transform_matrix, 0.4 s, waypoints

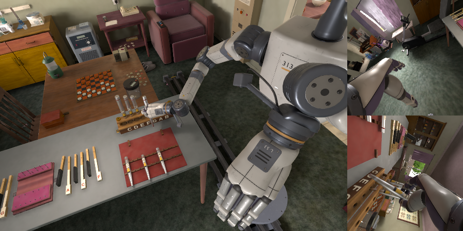R 381 -592 1006, -11 -92 -38, 99 -15 8, 15, tips 15 31 124, 24 61 125, 6 61 125, -10 43 56, -22 42 51. L 572 88 1417, 0 0 -100, -100 0 0, 96, tips 15 12 123, 21 -106 124, 4 -106 125, -13 -107 122, -28 -104 102. Base. Camera 748 147 1816, -40 -55 -74, -74 67 -10
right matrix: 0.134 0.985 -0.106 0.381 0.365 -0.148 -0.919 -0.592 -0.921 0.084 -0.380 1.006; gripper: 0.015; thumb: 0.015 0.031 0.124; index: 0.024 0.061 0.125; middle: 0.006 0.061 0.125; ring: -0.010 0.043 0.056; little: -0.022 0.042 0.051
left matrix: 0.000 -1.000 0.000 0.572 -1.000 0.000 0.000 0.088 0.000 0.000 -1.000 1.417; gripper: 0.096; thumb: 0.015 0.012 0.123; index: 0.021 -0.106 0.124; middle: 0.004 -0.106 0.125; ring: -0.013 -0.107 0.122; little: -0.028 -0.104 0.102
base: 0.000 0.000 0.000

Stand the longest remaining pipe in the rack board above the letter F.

right matrix: 0.016 0.991 -0.130 0.369 0.084 -0.131 -0.988 -0.661 -0.996 0.005 -0.085 1.029; gripper: 0.001; thumb: 0.017 0.049 0.118; index: 0.023 0.052 0.122; middle: 0.006 0.053 0.122; little: -0.021 0.041 0.051
left matrix: -0.001 -1.000 0.000 0.572 -1.000 0.001 -0.001 0.088 0.001 0.000 -1.000 1.416
